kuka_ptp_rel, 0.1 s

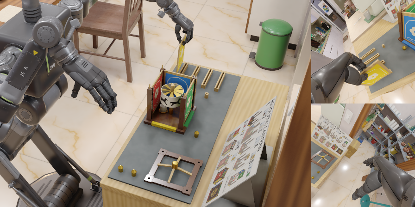R joints 107 60 -50 95 81 -113 30, 414 -359 1366, 0 0 -100, 100 0 0, 96, tips 15 -12 123, 21 106 124, 4 106 125, -13 107 122, -28 104 102. L joints 83 95 -88 97 89 -47 1, 409 546 1032, 0 1 -100, -100 1 0, 1, tips 15 -36 124, 24 -53 125, 6 -51 126, -10 -42 57, -22 -41 52. Torso joints 374. Base. Camera 867 -1164 2119, -25 73 -64, 94 35 3

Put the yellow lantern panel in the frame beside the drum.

L: PTP_REL {A1 0.97, A2 0.13, A3 1.96, A4 0.05, A5 0.39, A6 -2.91, A7 -0.17}
L: GRIP(0.0)
